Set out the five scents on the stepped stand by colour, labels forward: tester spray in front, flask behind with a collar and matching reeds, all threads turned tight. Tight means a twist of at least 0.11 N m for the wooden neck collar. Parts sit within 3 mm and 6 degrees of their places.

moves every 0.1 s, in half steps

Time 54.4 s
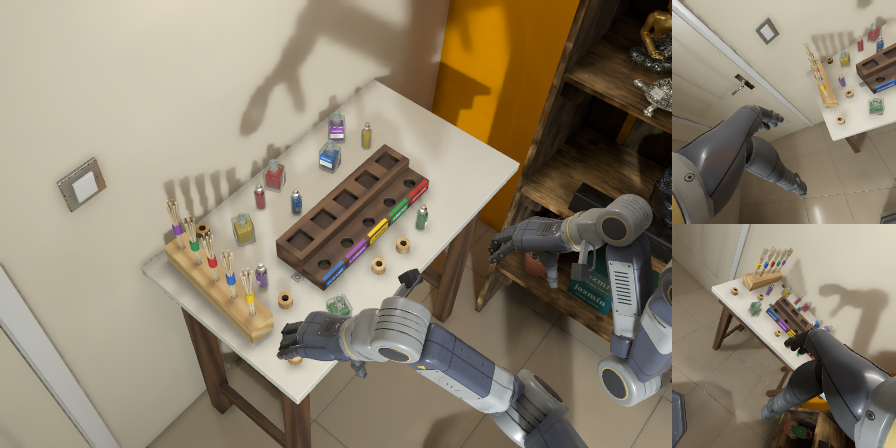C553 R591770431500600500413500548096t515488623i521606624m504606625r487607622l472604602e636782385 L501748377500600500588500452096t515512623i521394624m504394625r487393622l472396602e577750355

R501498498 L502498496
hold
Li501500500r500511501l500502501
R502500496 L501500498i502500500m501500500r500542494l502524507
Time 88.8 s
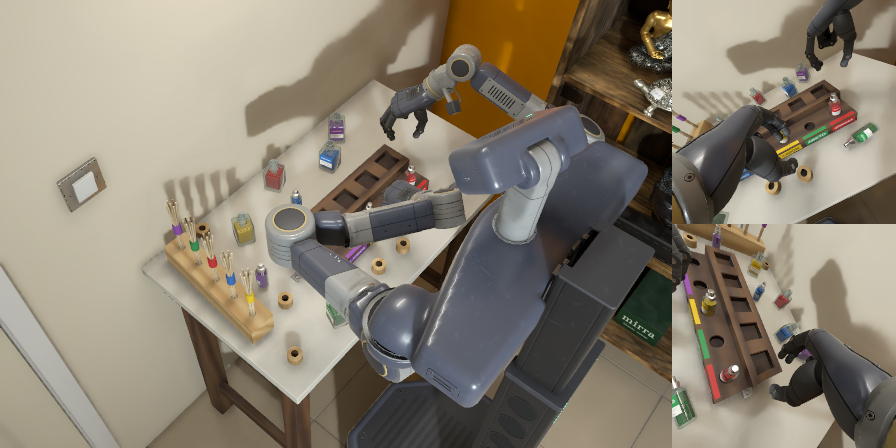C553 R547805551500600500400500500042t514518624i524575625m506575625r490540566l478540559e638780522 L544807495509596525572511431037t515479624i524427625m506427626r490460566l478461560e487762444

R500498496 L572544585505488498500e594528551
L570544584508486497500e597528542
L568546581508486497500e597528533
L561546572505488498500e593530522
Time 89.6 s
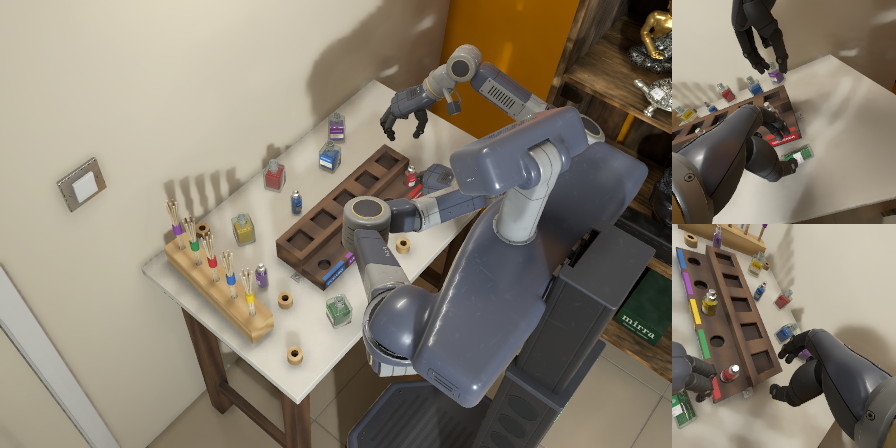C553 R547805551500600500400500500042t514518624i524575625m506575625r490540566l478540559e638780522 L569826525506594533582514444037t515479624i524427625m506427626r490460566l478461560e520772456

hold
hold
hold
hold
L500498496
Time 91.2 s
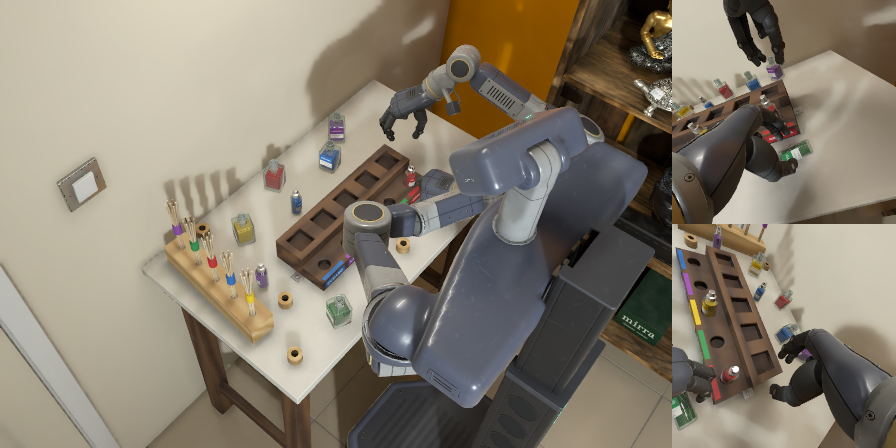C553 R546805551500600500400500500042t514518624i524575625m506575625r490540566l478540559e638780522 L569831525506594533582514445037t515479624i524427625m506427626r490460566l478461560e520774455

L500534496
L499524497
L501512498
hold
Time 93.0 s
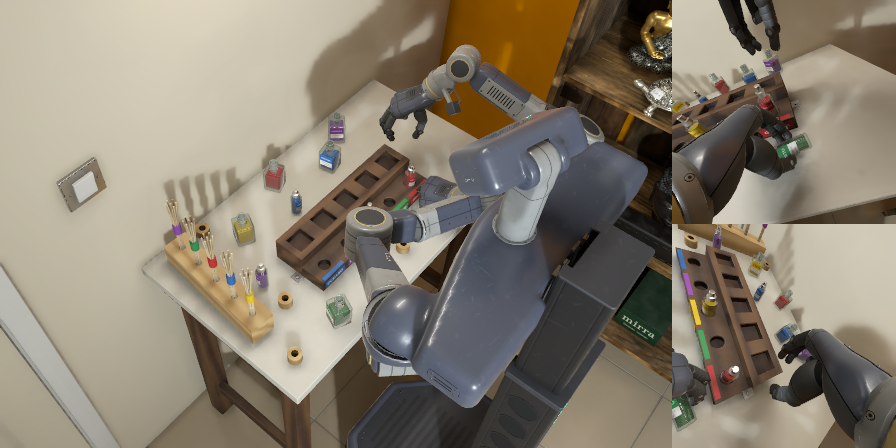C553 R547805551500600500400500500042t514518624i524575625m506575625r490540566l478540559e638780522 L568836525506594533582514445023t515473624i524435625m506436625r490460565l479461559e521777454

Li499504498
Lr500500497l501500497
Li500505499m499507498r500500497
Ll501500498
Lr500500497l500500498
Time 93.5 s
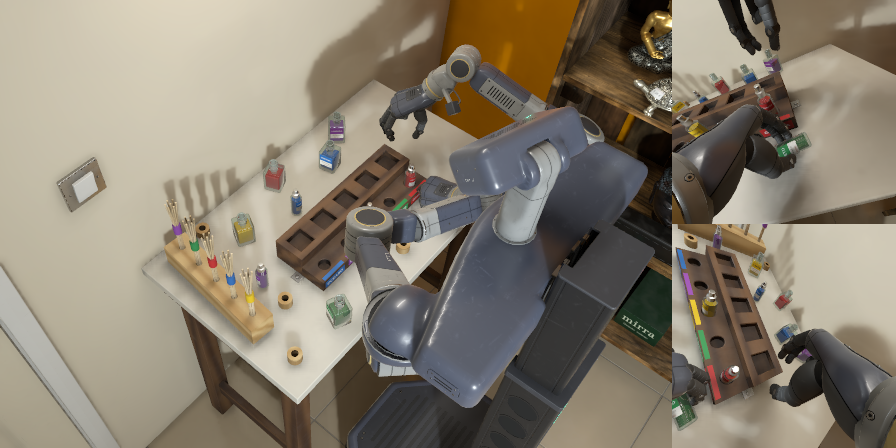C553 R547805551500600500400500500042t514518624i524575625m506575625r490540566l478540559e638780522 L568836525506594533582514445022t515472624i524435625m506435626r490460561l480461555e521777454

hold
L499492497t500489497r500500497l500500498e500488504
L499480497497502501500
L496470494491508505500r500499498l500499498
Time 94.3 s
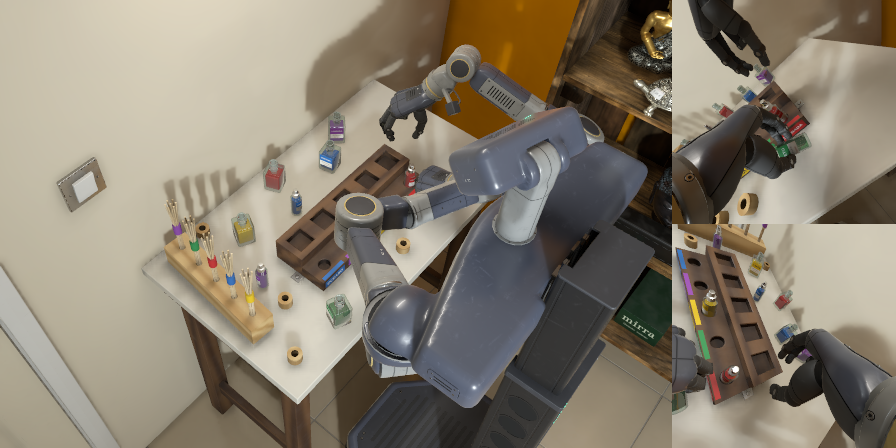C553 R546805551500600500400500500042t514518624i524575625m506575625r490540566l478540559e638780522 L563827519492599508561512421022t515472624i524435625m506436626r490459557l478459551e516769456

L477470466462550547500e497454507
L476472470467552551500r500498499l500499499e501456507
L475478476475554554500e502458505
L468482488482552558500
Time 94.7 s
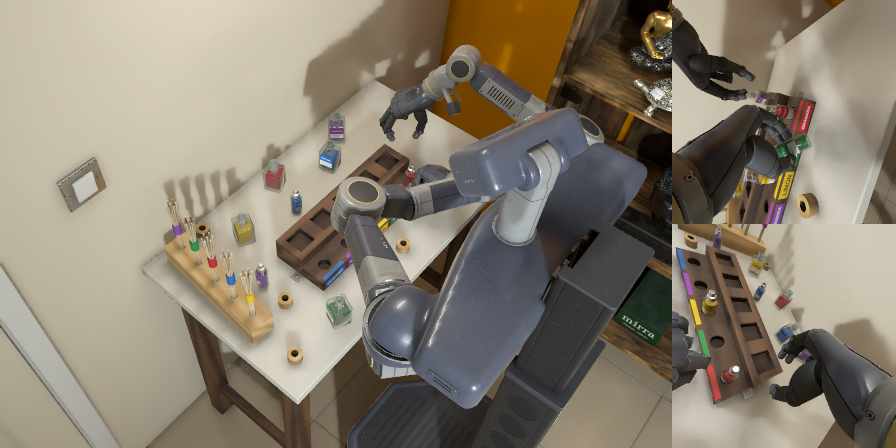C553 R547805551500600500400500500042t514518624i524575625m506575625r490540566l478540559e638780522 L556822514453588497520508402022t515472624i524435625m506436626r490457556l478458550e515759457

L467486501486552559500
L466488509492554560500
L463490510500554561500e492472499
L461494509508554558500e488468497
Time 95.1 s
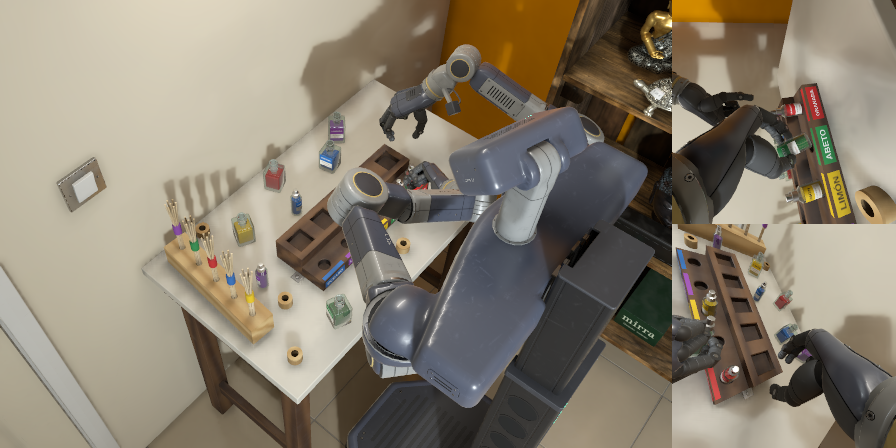C553 R546805551500600500400500500042t514518624i524575625m506575625r490540566l478540559e638780522 L547818517421558521476503403022t515472624i524435625m506436626r490457556l478458550e515753457

L462500508512552553500e486476496
L467508506512542542500e485494496
L477518503510528528500e480520496
L488516502506516516500e484526497
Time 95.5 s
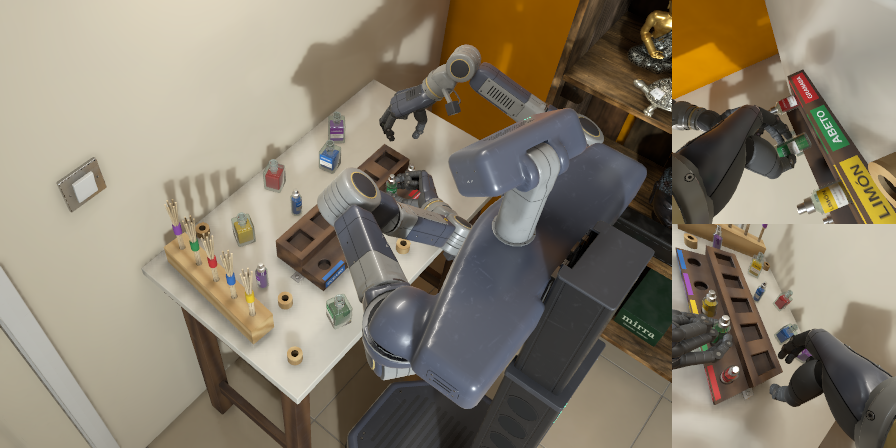C553 R546805551500600500400500500042t514518624i524575625m506575625r490540566l478540559e638780522 L540820519418532548450500414022t515472624i524435625m506436626r490457556l478458550e511752456

Le492514499
hold
hold
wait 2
L502498496
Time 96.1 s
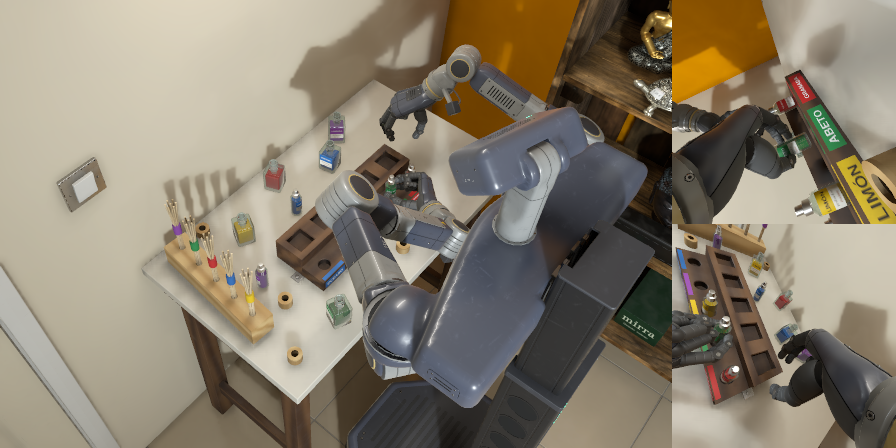C553 R547805551500600500400500500042t514518624i524575625m506575625r490540566l478540559e638780522 L540820520418531549449500414022t515472624i524435625m506436626r490457556l478458550e510753456

L502500496501500503500e496514498
L503504497e494526498
L501510498e493524497
L499514497
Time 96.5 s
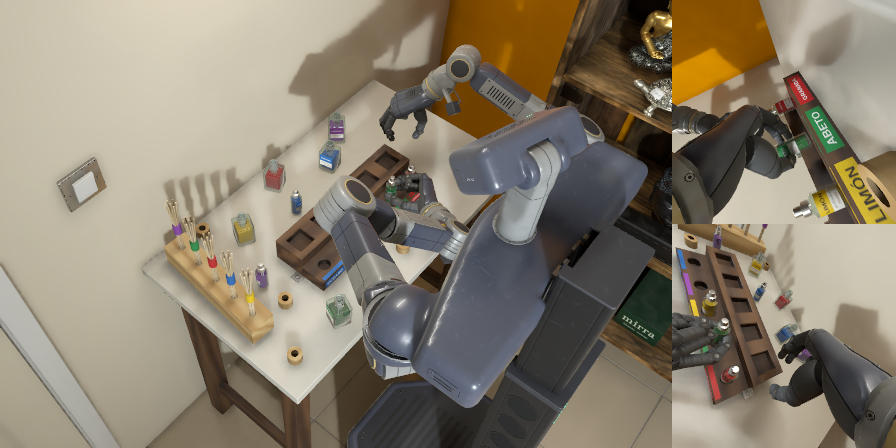C553 R547805551500600500400500500042t514518624i524575625m506575625r490540566l478540559e638780522 L540822520418530549449499414022t515472624i524435625m506436626r490457556l478458550e509757456

L500518496
L501518498
L501518498
L502514496
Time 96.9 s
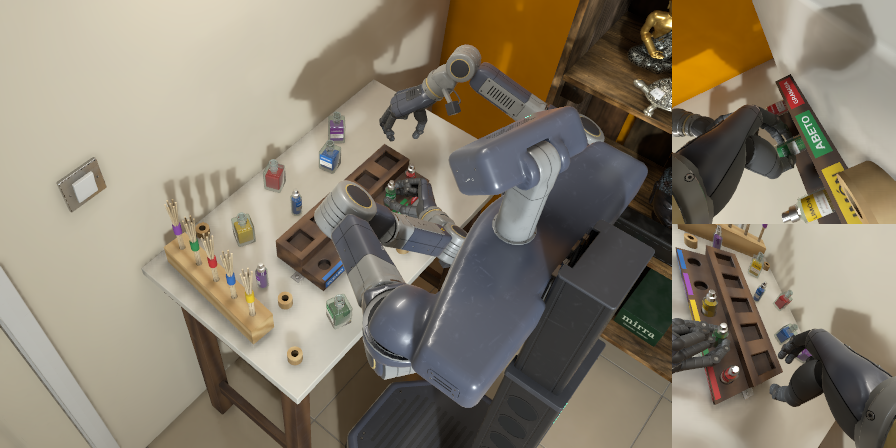C553 R547805551500600500400500500042t514518624i524575625m506575625r490540566l478540559e638780522 L540826520418530549449499414022t515472624i524435625m506436626r490457556l478458550e510761456

L499508497
L499502497
hold
hold
Rt501496500i500504500m500504500 L501500498t500495499i499503499m500504499
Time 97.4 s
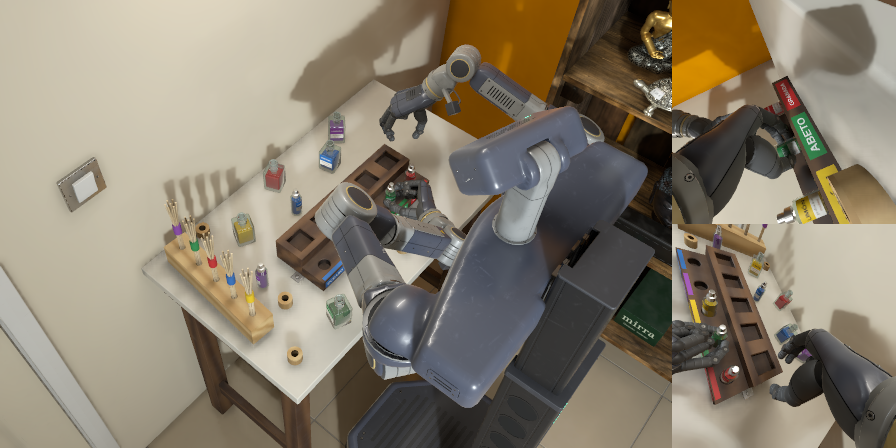C553 R547805551500600500400500500042t515518624i524575625m506575625r490540566l478540559e638780522 L540827520418530549449499414022t515472624i524435625m506436626r490457556l478458550e510761456

Lt499500500i500501500m500501500
Rt500497500 Lt500501500i500498500m500498500
Rt500499500 L500494496t500502500i500497500m500497500
L500484496t500503500i500495500m500496500
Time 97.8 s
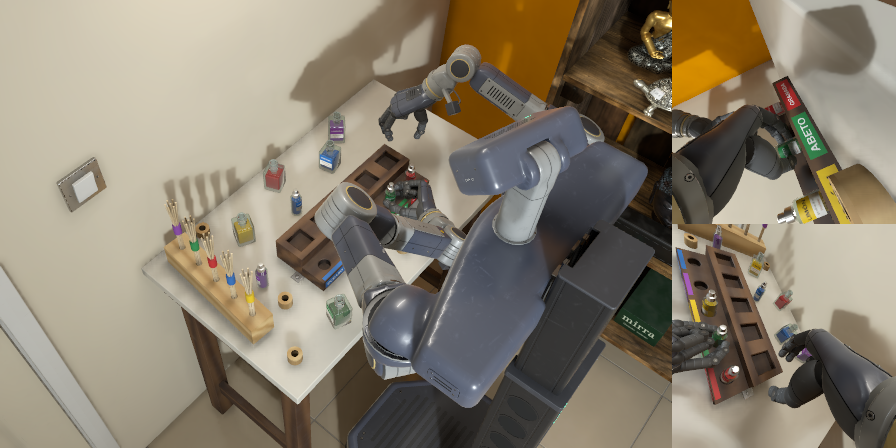C553 R547805551500600500400500500049t515515624i524579625m506579625r490540566l478540559e638780522 L540826519418530549449499414027t515475624i524433625m506433626r490457556l478458550e510761456

L501472498t500507500i500492500m500491500r500501502l500501501
L501450498t500510500i500488500m500488499r500503503l501502505e489462500
L497430497499498497500i500491500r500502506l500501504e486450498
L482426497497496492500r500501504l501502504e468446488
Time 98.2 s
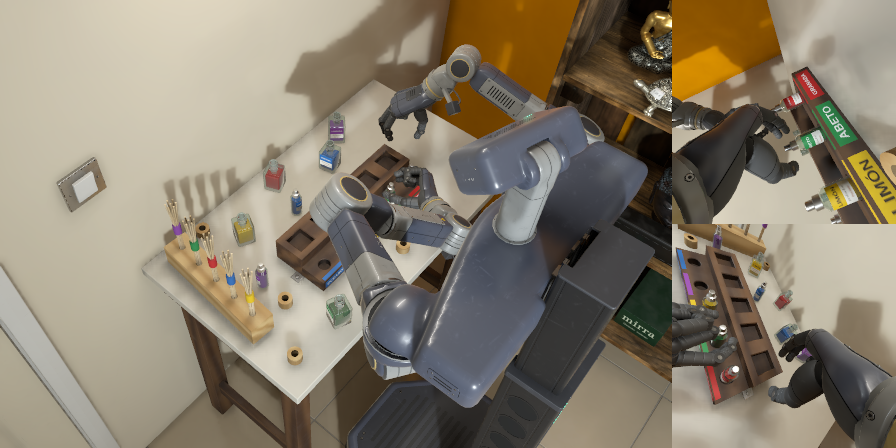C553 R547805551500600500400500500049t515515624i524579625m506579625r490540566l478540559e638780522 L540815519418532548449500414048t515484624i524422626m506421625r490460560l478460554e507754455

L461434499491494485500l501501504
L433452500484488471500r500500502l501501504
R498496495 L404470500479482458500r500500502
R496488483501492498500 L387484500478480449500r500500502e391472423
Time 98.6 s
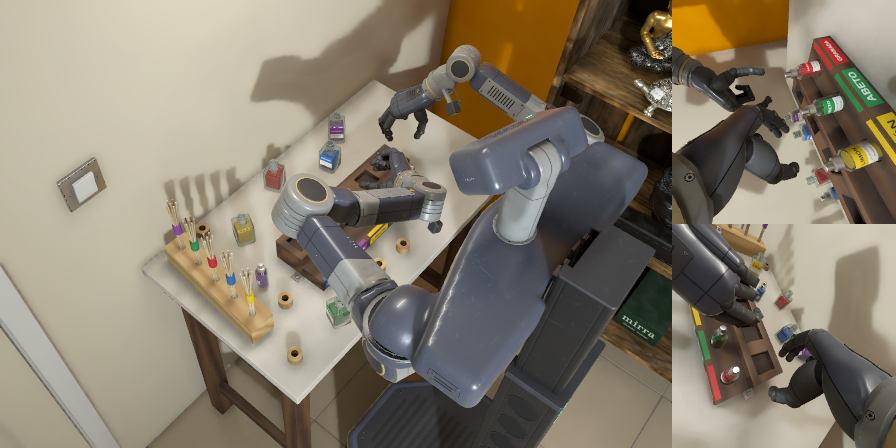C553 R546805550500600500400500499049t515515624i524579625m506579625r490540566l478540559e638780522 L523807519425557534459499409050t515485624i524421626m506421625r490459563l479461558e490745446

R492480464501478498500 L379492498478480445500r500500502l500500501e398482413
R484488435500458500500 L376498499479480443500r500500502e410492409
R478500408500442500500 L376504499482480445500r500500502
R476512398500436500500 L383508498486480446500
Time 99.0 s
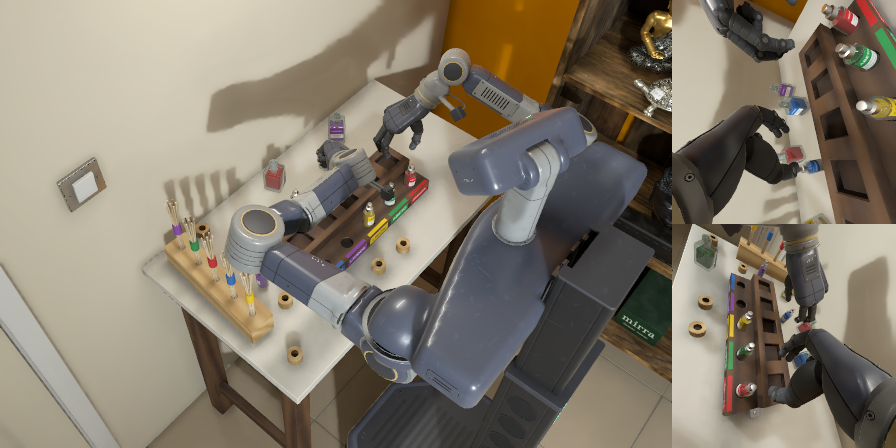C553 R542803534500600501406500465049t515515624i524579625m506579625r490540566l478540559e634780524 L496808519453587513473500404050t515485624i524421626m506421625r490460565l479461559e470742427

R476518403500436500500e462510517 L397514497488484451500
R482524425500452500500e471508512 L426520499493488465500
R489524454500472500500 L457522499496492479500
R499516478497486501500 L482514497498496490500
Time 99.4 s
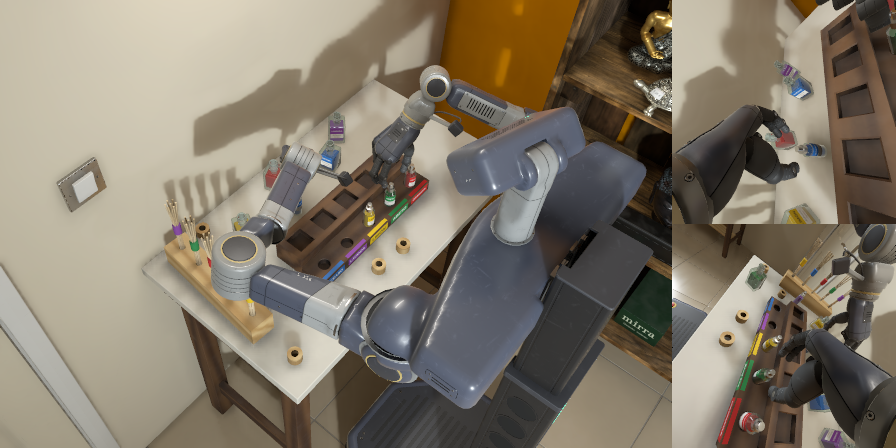C553 R539809521500600501422501437049t515515624i524579625m506579625r490540566l478540559e628782527 L483813519475597505481500402050t515485624i524421626m506421625r490459566l479461559e464749418

R501504492
hold
hold
R500506496501502498500t500505500i500496500m500496500
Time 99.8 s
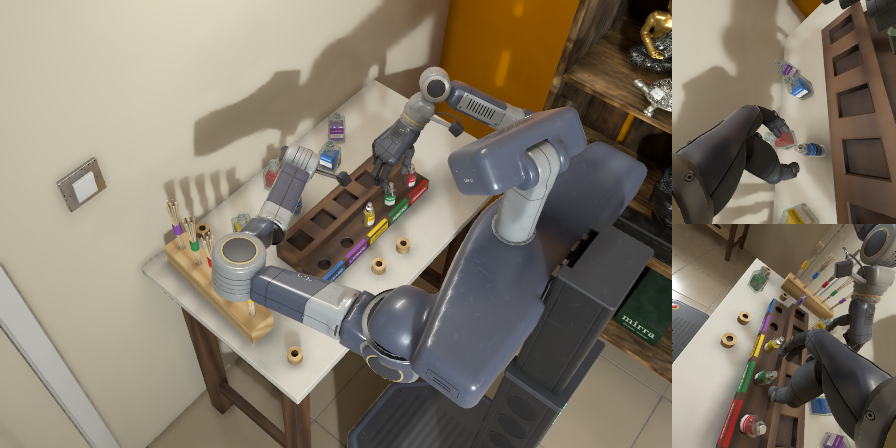C553 R539809520500600500423500437049t515515624i524579625m506579625r490540566l478540559e628783526 L483813518475597505482500402050t515485624i524421626m506421625r490459566l479461559e464750418

R501516494t500512500i500488500m500489500
R502530494t500512500i500488500m500489500
R502542496t500511500i500489500m500489500
R501548498t500503499i500499500m500499500
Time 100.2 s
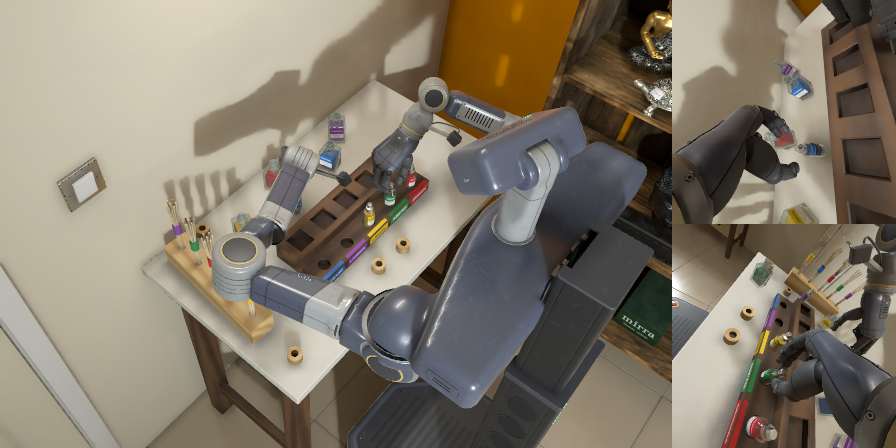C553 R539817520500600500422500437023t515528625i524565625m506566625r490540566l478540559e629787524 L483813518475597505482500402050t515485624i524421626m506421625r490459566l479461559e464750418

R501546498t500501500i500498500m500498500e506518487
R501534498t500501500i500499500
R501520498t500506499i500495499m500496499r500500498l501500499
Rt501511497i499494498m500495498r500500497l501500497
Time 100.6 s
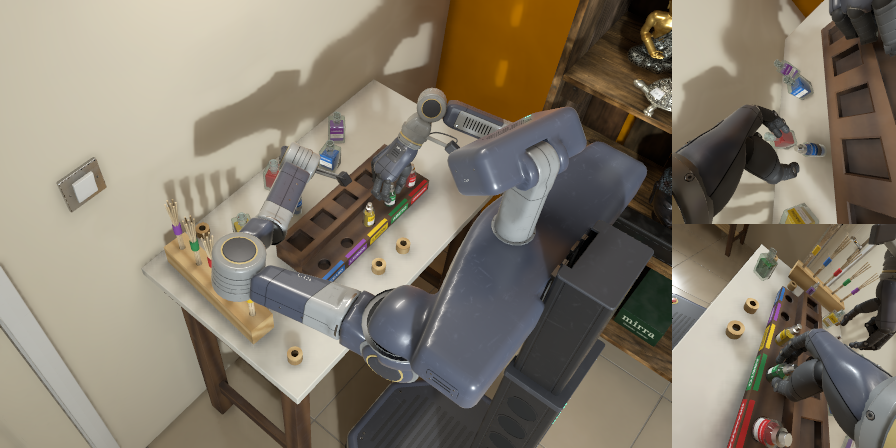C553 R539824520500600500422500437021t515529624i524563625m507566625r490540565l479540559e630790522 L483813518475597505482500402050t515485624i524421626m506421625r490459566l479461559e464750418

R499502497t501511497m500494498
Ri499496499r500500497
Rt500506499i500498500m499496499r500500497l500500498
R501498498t500508498i500497500m499495499l500500498
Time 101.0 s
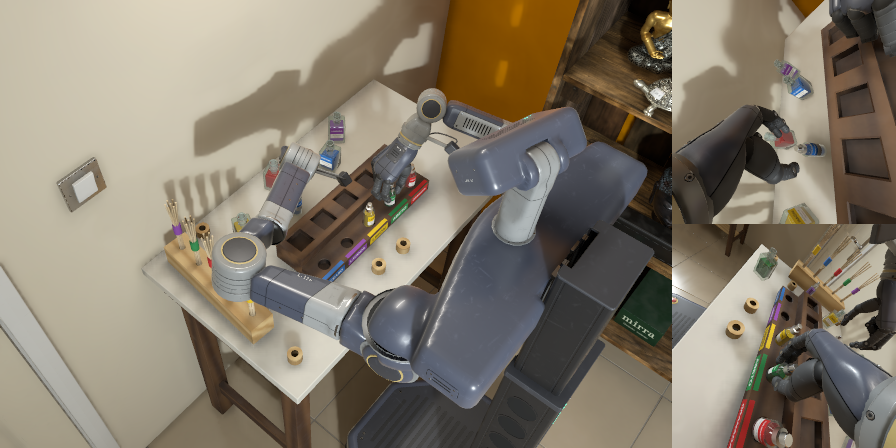C553 R539824520500600500422500437020t516529624i524563625m506566625r491540561l479540555e629790522 L483813518475597505482500402050t515485624i524421626m506421625r490459566l479461559e464750418

R501492498t500509498r499500497l500501498
R501482498t500510497i499496499m500494498l500501498
R500468496t500506498i499498499m500496498r500501497l500501498
R500458496l500501498
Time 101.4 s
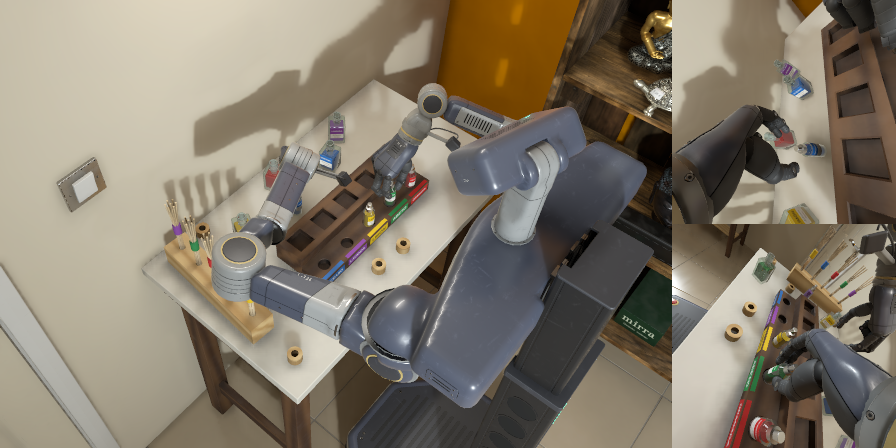C553 R539819520500600500422500437020t515529624i523562625m506566625r490541558l478541553e629789523 L483813519475597505482500402050t515485624i524421626m506421625r490459566l479461559e464750418

R498458499500496500500m500496499r500501498l500501498
R498464499500490500500t500507498r500501499
R500478500500476500500t500508498m500495499r499501499
R500492500500458500500t500509498i500497499m500494498e468480523
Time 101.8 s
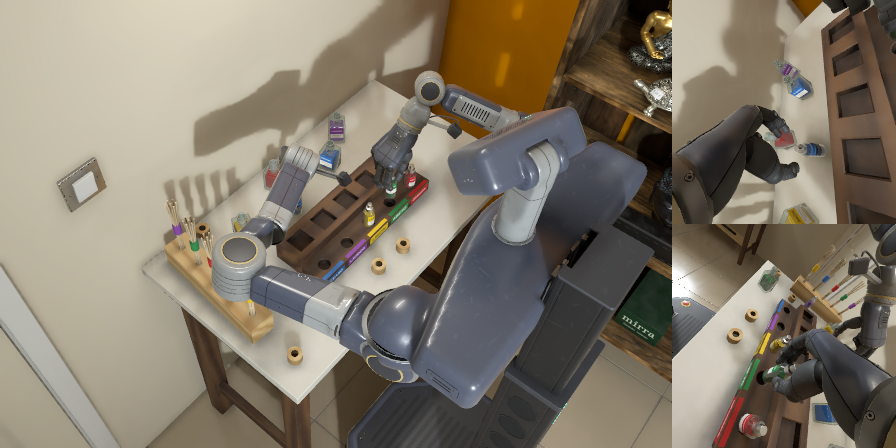C553 R539813520500600500432500427020t515529624i523563625m506566625r490542557l478542551e626785526 L483813518475597505482500402050t515485624i524421626m506421625r490459566l479461559e464750418

R499498497500442500500t500510498i500496499r500501499e455476529
R499500497500434500500
R500506500500434500500t499510498r500501499
R501514498500440500500e447482521
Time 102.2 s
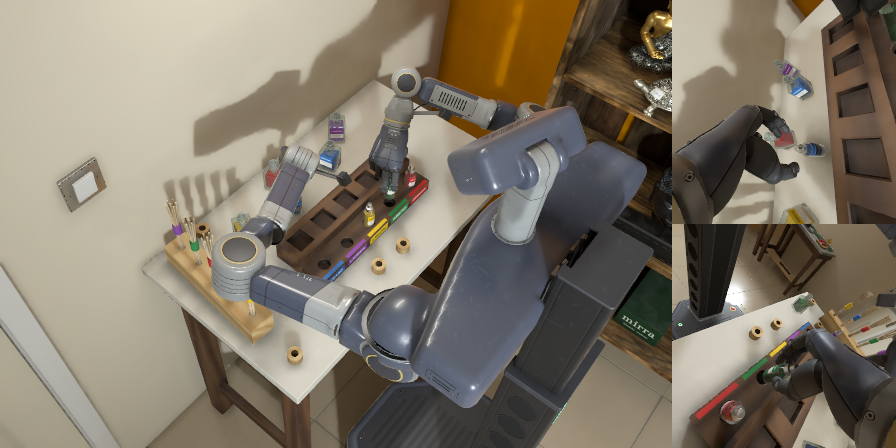C553 R539814521500600500474500403019t515530624i524562625m506566625r490543556l478542551e615781532 L483813519475597505482500402050t515485624i524421626m506421625r490459566l479461559e464750418

R499518497501458498500e464476517
R501518498501476498500e481474514
R501510498500488500500e492482508
Rt500509498
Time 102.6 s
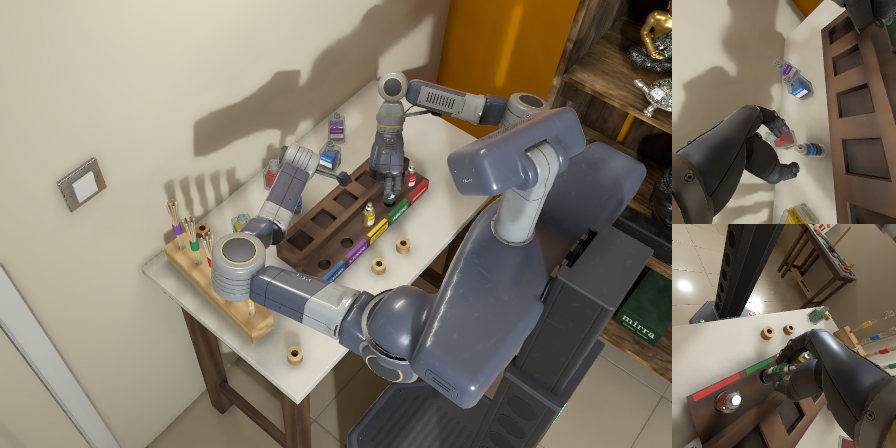C553 R539817521501600500491500400019t515530624i524562625m506566625r490543556l478542551e611776535 L483813518475597505482500402050t515485624i524421626m506421625r490459566l479461559e464750418

Rt500508498i499498500
R502498496
R502498496502500501500
R503498497500496504500t500507498i500498499m500495498
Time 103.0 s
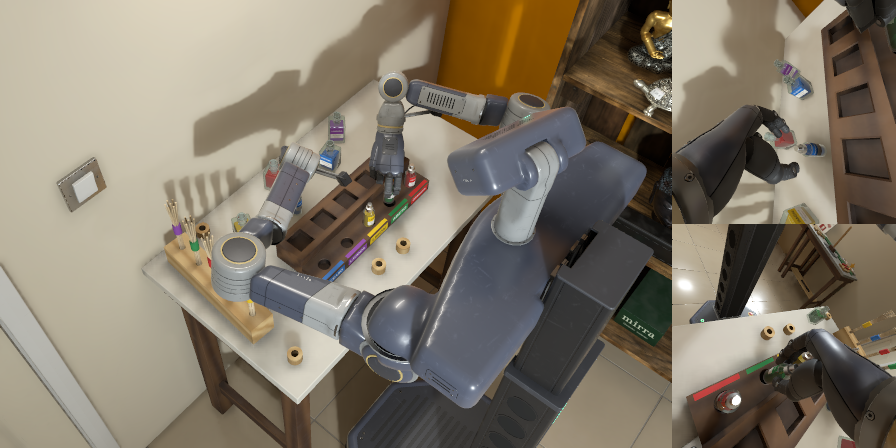C553 R539817521500600500492500400020t515529624i523562625m506566625r490543556l478542551e611776535 L483813518475597505482500402050t515485624i524421626m506421625r490459566l479461559e464750418

R507498499499492506500
R506502496499494506500t500506498
R503506497500496504500t500507498
R503512499t500509497i499497499m500494498
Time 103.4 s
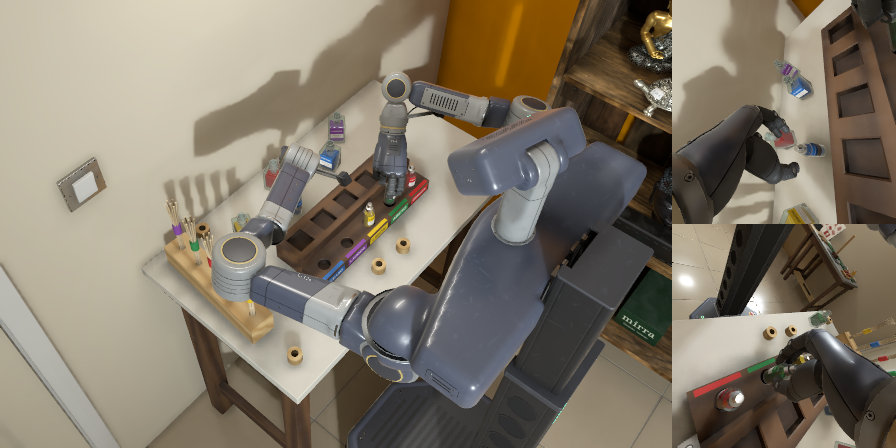C553 R540818521496600500496500400020t515529624i524562625m506566625r490543556l478542551e612777534 L483813518475597505482500402050t515485624i524421626m506421625r490459566l479461559e464750418

R501518498t500508498i499498499m500495498
R500520496t500506499i500499500
R502518496
R501512498
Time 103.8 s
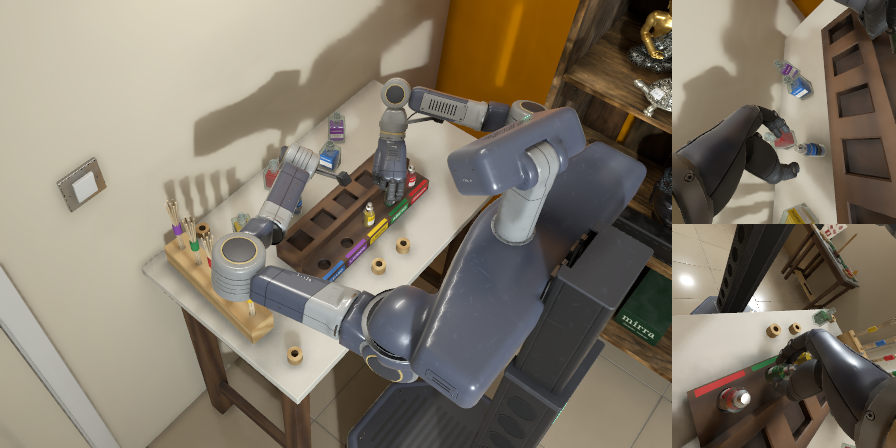C553 R540823521496600500496500400020t515529624i524562625m506566625r490543556l478542551e613780533 L483813518475597505482500402050t515485624i524421626m506421625r490459566l479461559e464750418

R499506497t500507498
R499502497
hold
hold
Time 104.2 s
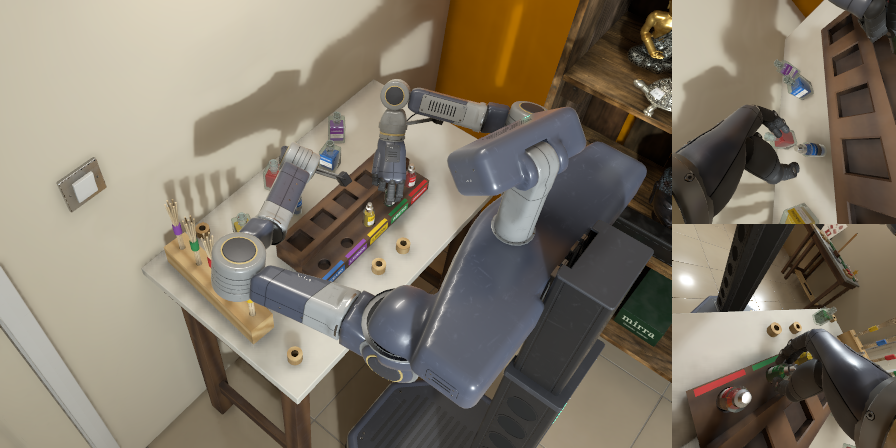C553 R540824521496600500496500400020t515529624i524562625m506566625r490543556l478542551e613780533 L483813518475597505482500402050t515485624i524421626m506421625r490459566l479461559e464750418

Rt500503499m500498499 L501506498t500491500i500509500m500508500
Rt500500501i500499500m500499500 L501516498500502500500t500488500i500512500m500512500
Rt500499500i500502500m500501500 L502532496t500488500i500513500m500512500e502512505
Rt500498500i500503500m500503500 L502542496t500491500i500506500
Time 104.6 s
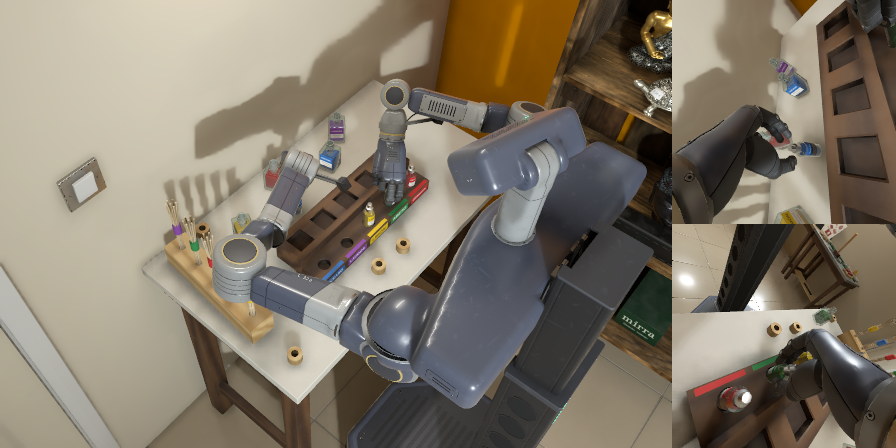C553 R540824521496600500496500400022t515528624i524563625m506567625r490543556l478542551e613780533 L483819518475597505481500402026t515474624i524434626m506432625r490459566l479461559e464751418

Rt500496500i500505500m500504500 L501548498t500497500i500505500m500505500
Rt500494500i500507500m500506500r500499502l500499501 L501548498i500501500m500501500
Ri500506500m500503500r500497503l500500503 L499534497t500497499i499504499m500502499
Ri500504500r500498506l501498505 L500520496t501492498i499505499m500503499r500500497l500499498
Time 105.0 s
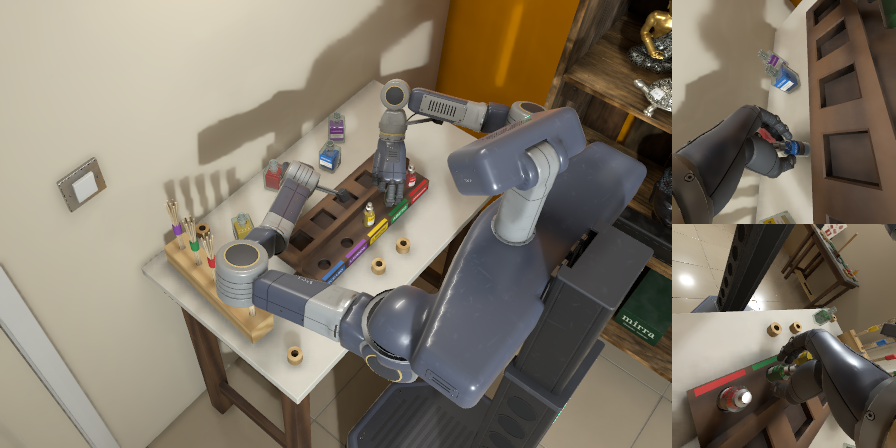C553 R540824521496600500496500400034t515522624i524570625m506572625r490541558l478541553e613780533 L483827519475597505481500402022t515472624i524436625m506435625r490459566l479461559e464757419

Ri500502500r500499504l500499503 L502510496t501490498m500504499l501500497
Rr500500503l501498504 Lt501490498i500505499m500504499r500500497l501500497
Rr500500502 Lt502489497i499506498m500504499r500500497l501499498
Rr500500502l501499503 Lr500500497l501500498
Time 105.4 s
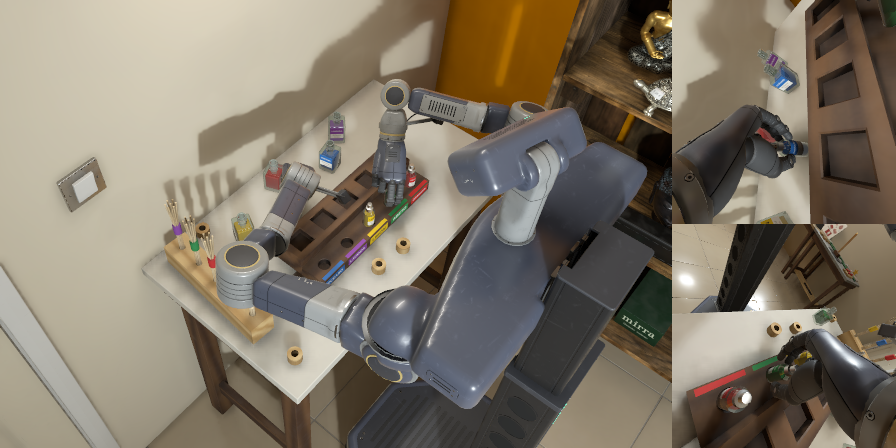C553 R540824521496600500496500400035t515522624i524571625m506572625r490540563l479539558e612780533 L483828519475597505481500402020t514472624i524437625m506436625r490459562l479460556e464758419

R501498498i500501500m500501500r500500502 L499500497r500500497l500500498
R501488498r500500502 L499490497
R501472498r500500502l500500501 L500472496r500499497l500500498e499480502
R500450496e495472511 L505442493t502491498i499505499l500499498
